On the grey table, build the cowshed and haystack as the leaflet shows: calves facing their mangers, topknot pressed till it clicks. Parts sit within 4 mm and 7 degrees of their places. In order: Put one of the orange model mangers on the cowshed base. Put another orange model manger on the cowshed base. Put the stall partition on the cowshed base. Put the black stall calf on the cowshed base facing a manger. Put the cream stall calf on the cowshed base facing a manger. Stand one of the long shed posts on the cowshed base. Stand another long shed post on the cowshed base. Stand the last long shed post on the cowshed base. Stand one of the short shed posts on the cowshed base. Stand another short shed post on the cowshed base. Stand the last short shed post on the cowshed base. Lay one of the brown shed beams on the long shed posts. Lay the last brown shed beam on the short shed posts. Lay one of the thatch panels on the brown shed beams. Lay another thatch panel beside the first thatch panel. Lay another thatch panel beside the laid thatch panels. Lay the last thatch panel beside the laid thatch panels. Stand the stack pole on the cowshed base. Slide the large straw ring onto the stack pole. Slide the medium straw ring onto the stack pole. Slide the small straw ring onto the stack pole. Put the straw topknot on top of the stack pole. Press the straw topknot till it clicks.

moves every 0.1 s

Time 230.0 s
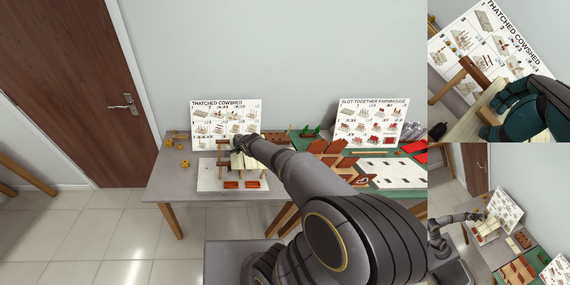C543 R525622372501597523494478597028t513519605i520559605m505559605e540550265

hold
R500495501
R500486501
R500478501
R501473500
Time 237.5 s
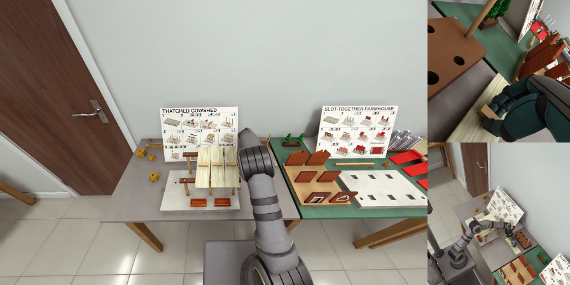C542 R565658392500600500600500501008t513529604i520550606m506550605e528576319

Ri498492497
hold
hold
R501491500
R501481500
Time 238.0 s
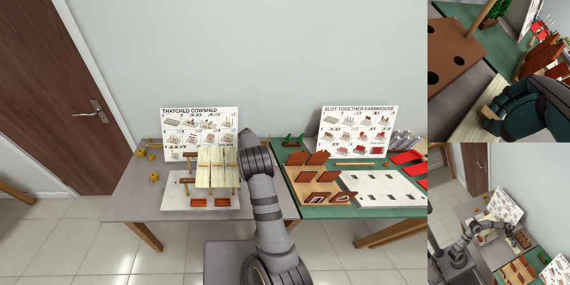C542 R565657392500600500600500501008t513529604i520549605m505550605e528576319

R501462500
R500445500
R500431500
R500424499
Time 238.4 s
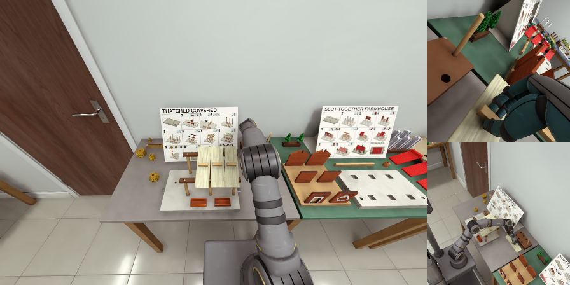C542 R565642392500600500600500501008t513529604i520549605m505550605e529570315

R497422497500498500500
R491422495500495500500
R477428490501488500500
R464436485502482500500
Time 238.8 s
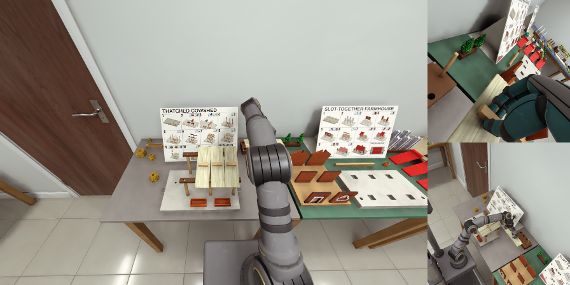C542 R562617391500600501600500506008t513529604i520549605m505550605e530563308

R449449479503475499500
R440462475504470499500
R433475472504467499500
R430484470504465498500
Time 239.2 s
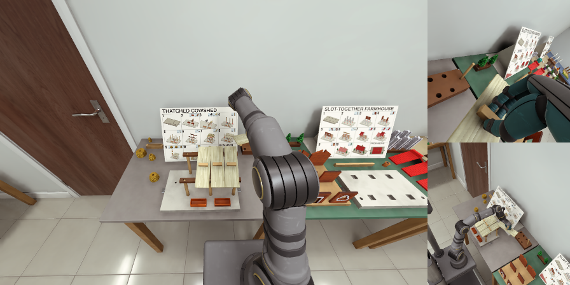C542 R544603383500600505593498536008t513529604i520549605m505550605e531554291

R428490469504464498500
R427495469505464497500
R427499470505464497500
R427503470505464497500
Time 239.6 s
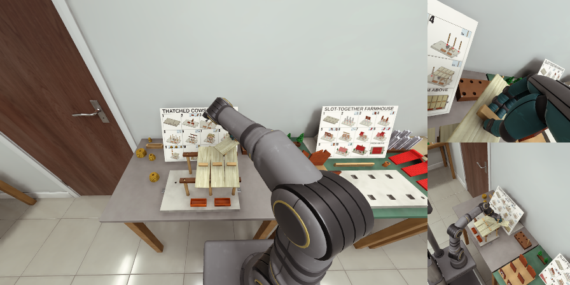C542 R520600374500599511571492570008t513529604i520549605m505550605e535549277

R427507470504464496500
R428511470504464496500
R428515470504464495500
R429518470504465495500
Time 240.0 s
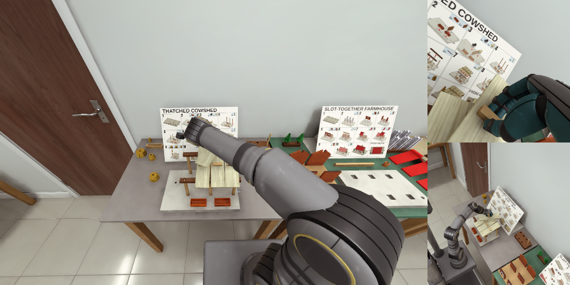C542 R496603364500599516537485592008t513529604i520549605m505550605e537549271

R432521472504467495500
R439523475504470495500
R458525482502479497500
R477524490501488498500
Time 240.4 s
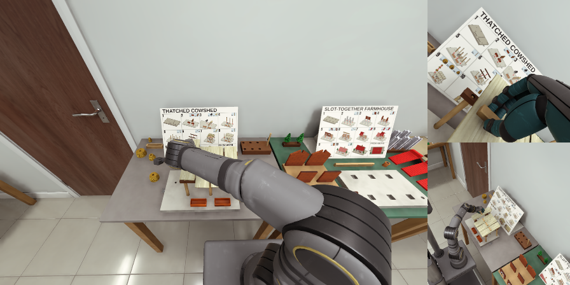C542 R475610356500598520503480598008t513529604i520549605m505550605e535549271

R493518497
R499509500
hold
R501500501500500501500
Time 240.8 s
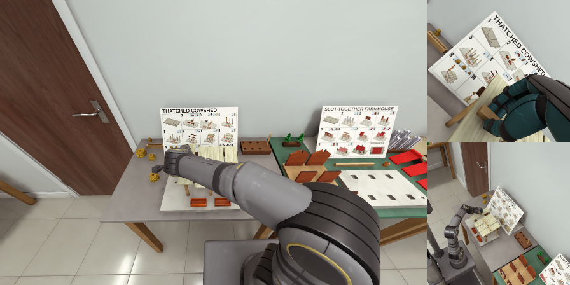C542 R473615355500598520499480598008t513529604i520549605m505550605e534549272

R501500501
hold
hold
R502503500501500502500
R502506500503500503500
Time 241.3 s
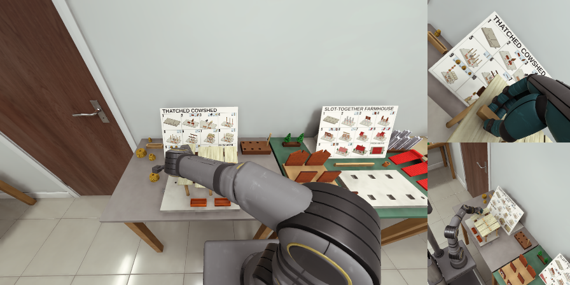C542 R473615355499598521499479598008t513529604i520549605m505550605e534549272

R502509500
R501510500
R501509501
R501507502
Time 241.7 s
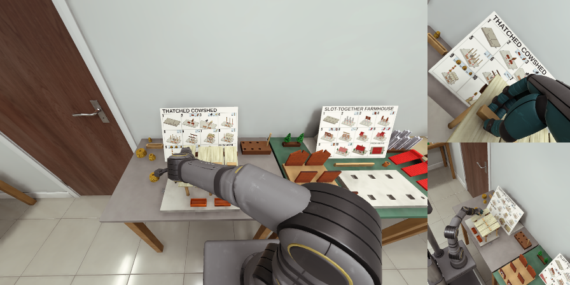C542 R473618355497597523500477597008t513529604i520549605m505550605e534549272

R502505502
R504503502
R505502502
R505501501
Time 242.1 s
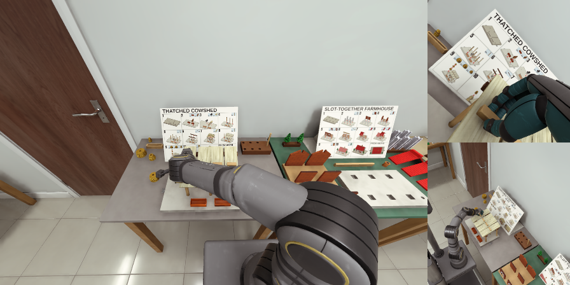C542 R474620355497597523499477597008t513529604i520549605m505550605e534549272

hold
R502501500
hold
hold
hold
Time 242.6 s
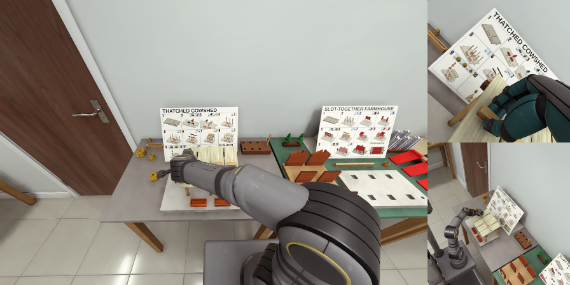C542 R475620355497597523500477597008t513529604i520549605m505550605e534549272

R501500501t501511497i499494498m500495499
Rt500504499i500498499m500498499
Rt500499500i500501500m500501500
Rt500499500i500502500
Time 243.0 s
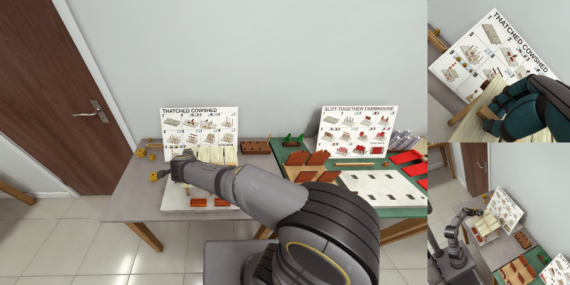C542 R475620355497597523500477597010t513528604i520550605m505550605e534549272

Rt500498500i500502500m500502500
Rt500498500i500502500m500503500
Rt500494500i500506500m500506500
Rt500493500i500508500m500507500
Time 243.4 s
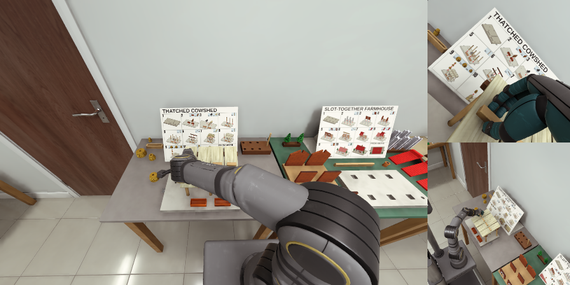C542 R475620355497597523500477597016t512525604i520553605m505554605e534549272

hold
hold
Ri500501500
hold
R501499500
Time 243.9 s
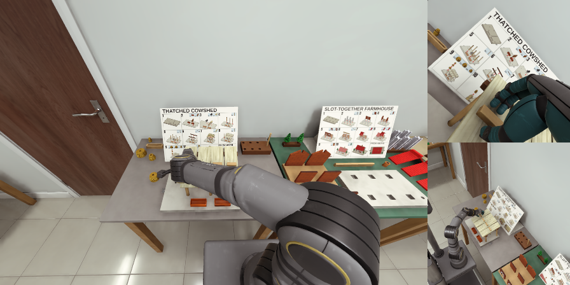C542 R475620355497597523500477597028t512519604i520560605m505559605e534549272

R501492500
R503484502
R514475509499501501500
R529471518498502501500
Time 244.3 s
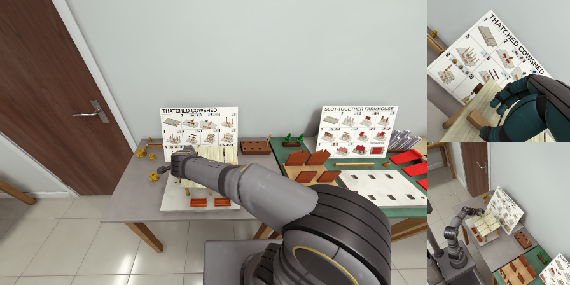C542 R477615357497597523500477597028t512519604i520560605m505559605e535549271

R546475529497503501500
R559482536496503500500t500503500i500497500m500498500
R565489540496504500500t501503500i500498500m500499500
R568492542496504500500t501509498i500496499m500496499
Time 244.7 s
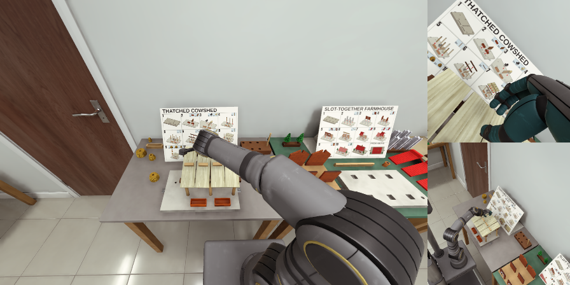C542 R495609368497598518504482598024t513522604i520558605m505558605e539548269

R568495542496505500500t500501500i500499500m500499500
R569496542496505500500t500505499i500497499m500497499
R569498542496505500500t500497501i500500501m500500501
R569500542496505500500
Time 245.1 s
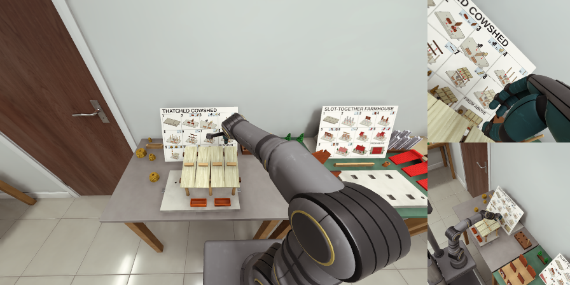C542 R517608381497599513510487599019t513524604i520556605m505556605e539549273

R569503542496504499500t500497501
R568506542496504499500
R568510541497504499500
R568513541497505500500
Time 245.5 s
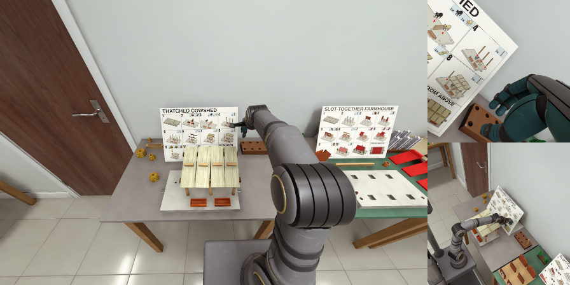C542 R539610394499600509514492599022t513522605i520556606m505556606e536551285

R567516541497505500500
R567518541496504500500e508525553
R566519541496504499500
R566520540497504499500
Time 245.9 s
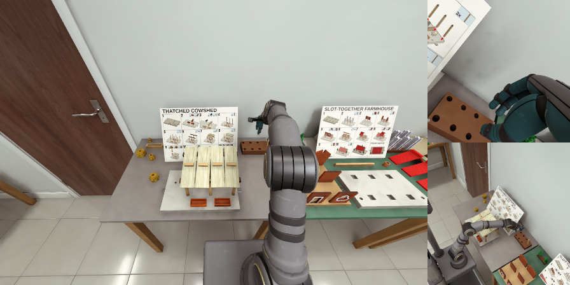C542 R561616407499600504519496598022t513522605i520556606m505556606e538559302

R564519539497504499500
R560518536497504499500
R548515529498503500500
R534511520499503500500
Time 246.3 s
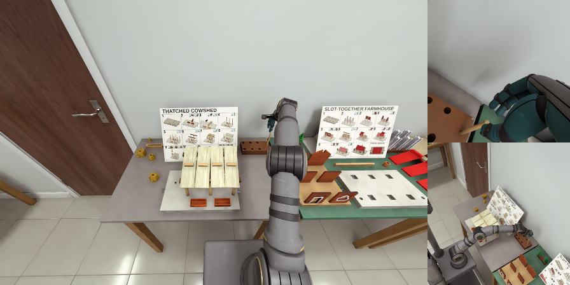C542 R579622418500600500523500597022t513522605i520556606m505556606e547573318

R519505511
hold
hold
hold
hold
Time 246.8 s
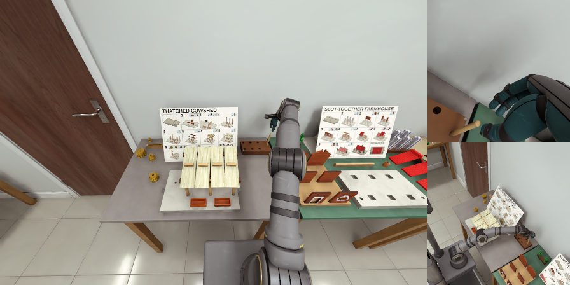C542 R582623420500600500525500597022t513522605i520556606m505556606e550578321

R500508501
R500518500
R500530500
R500537500t500501500i500498500m500499500
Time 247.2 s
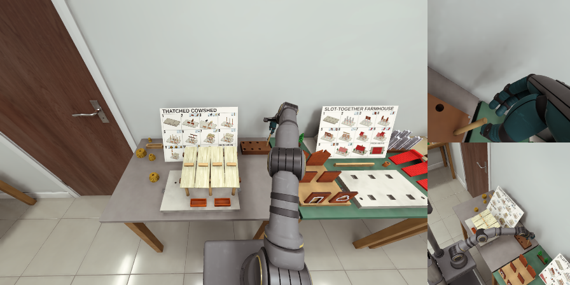C542 R582629420500600500525500597022t513522605i520556606m505556606e550579321

R500537500t500506499i500496499m500497499
R500532500t500503500m500497500
R501520499t500505500i500494500m500495500
R501510499t500504500m500495500
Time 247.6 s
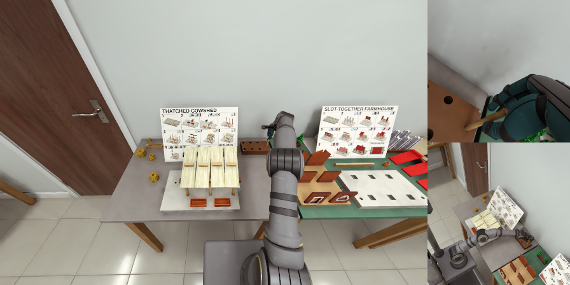C542 R583639420500600500525500597013t513526605i520551605m505552605e550580322

R500503500t500504500i500496500m500495500
Rt500504500i500494500m500495500
Rt500504500i500494500m500495500
Rt500504500i500494500m500495500
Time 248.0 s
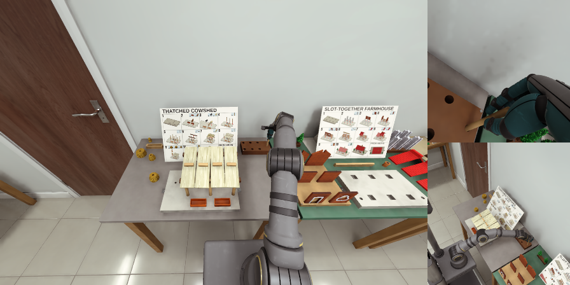C542 R582639420500600500525500597003t513530605i520546606m505547606e550580322

Rt499500500m500495500
Rt500504499i499497499m500499499
Rt501508497i499497498m500498498
hold
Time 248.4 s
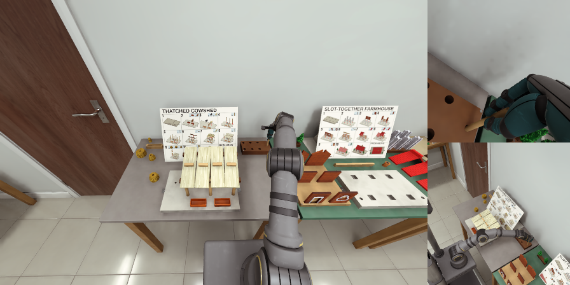C542 R582639420500600500525500597001t513531604i520544605m505546605e550580322

Rt501509497i499496499m500496498
Rm500495498
Rt500507498
hold
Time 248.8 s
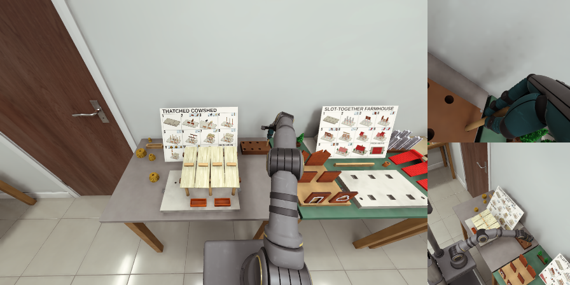C542 R582639420500600500525500597000t513532604i520543606m505546605e550580322

hold
R500491500
R501480499
R501464496
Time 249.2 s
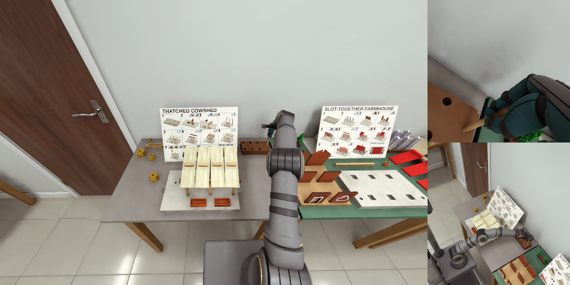C542 R582636420500600500525500597000t513532604i520543606m505546605e550580322

R501452490
R501442478
R500440468
R500450467
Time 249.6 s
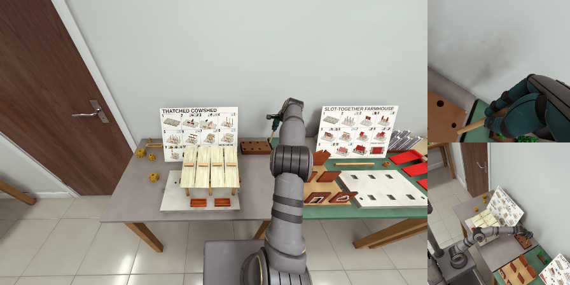C542 R583618413500600501525499597000t513532604i520543606m505546605e549572316

R500464473
R501480484
R501490492
hold
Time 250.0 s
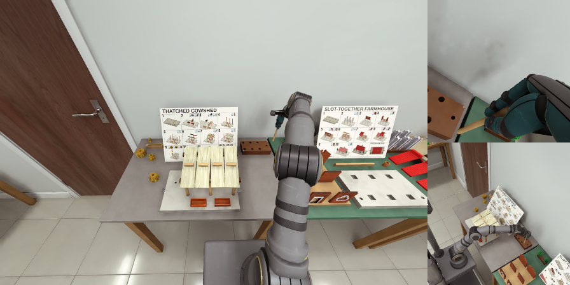C542 R583611408500600501525500597000t513532604i520543606m505546605e547565310

hold
hold
hold
B500502500
B500508500
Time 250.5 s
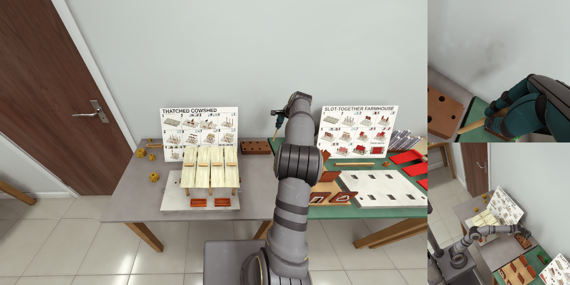C542 R582611408500600500525500597000t513532604i520543606m505546605e547565310

B500516500
B500525500
B500533500
B500541500
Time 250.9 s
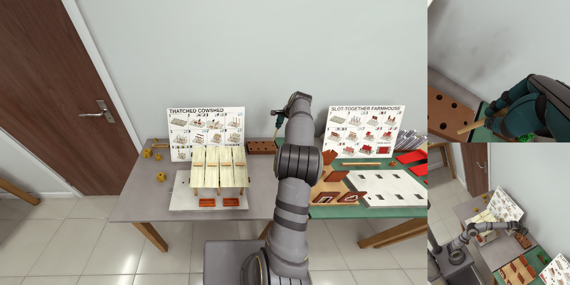C542 R578612401500600500525500597000t513532604i520543606m505546605e544566304

B500548500
B500554500
B501559500
B501564500
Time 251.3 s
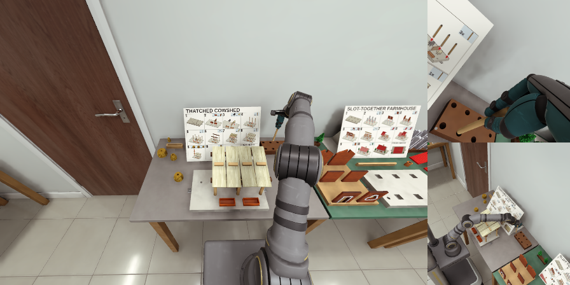C543 R578612401500600500525500597000t513532604i520543606m505546605e546566303

B500568500
B500571500
B500573500
B500573500
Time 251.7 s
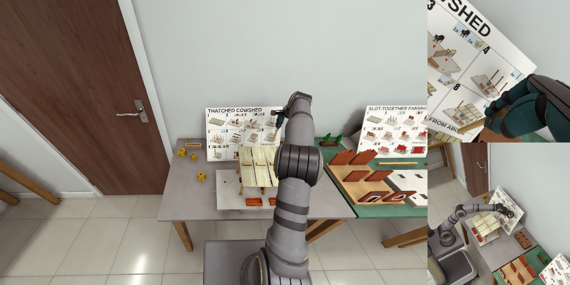C543 R583610398500600500524500597000t513532604i520543606m505546605e551564300

B500573500
B501571500
B501569500
B500566500
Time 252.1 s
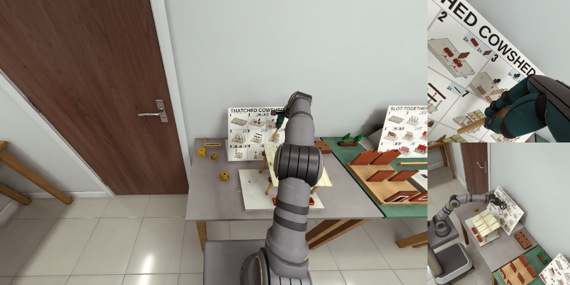C543 R578610401500600500525500597000t513532604i520543606m505546605e547564303

B500561500
B500556501
B500549501
B500543500
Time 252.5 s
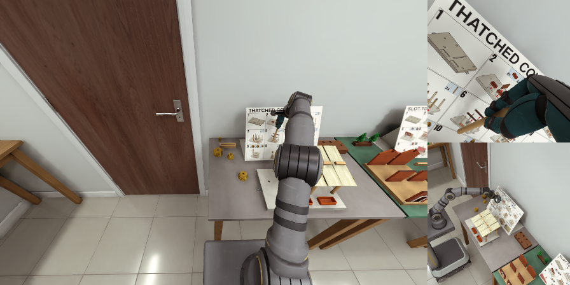C543 R579609399500600500524500597000t513532604i520543606m505546605e546563301

B500535500
B500527500
B500519500
B500510500
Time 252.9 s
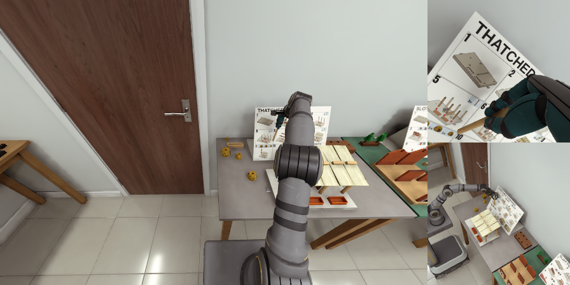C543 R581610402500600500524500597000t513532604i520543606m505546605e547565304

hold
hold
hold
hold
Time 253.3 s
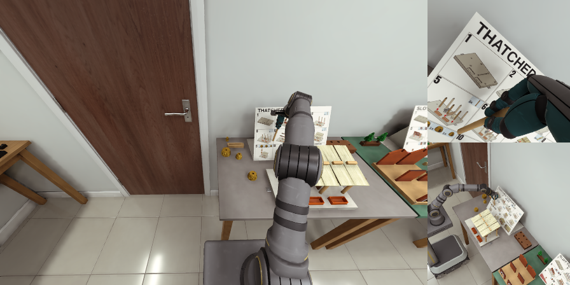C543 R582610402500600500524500597000t513532604i520543606m505546605e547565304

R500502493
R500505483
R500511465
R499516449501500499500
